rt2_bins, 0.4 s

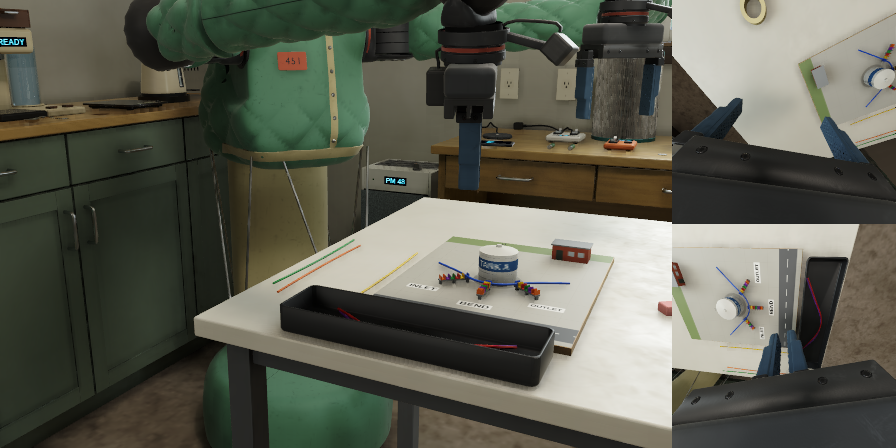R 1028 -129 918, -10 8 -99, 81 -58 -12, 11. L 856 233 960, 0 0 -100, 0 -100 0, 110. Camera 1622 -517 1048, -90 35 -25, 37 93 -1

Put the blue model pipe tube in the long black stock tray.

0 101 173 83 135 141 157 229 128 128 128 128 128 128 0
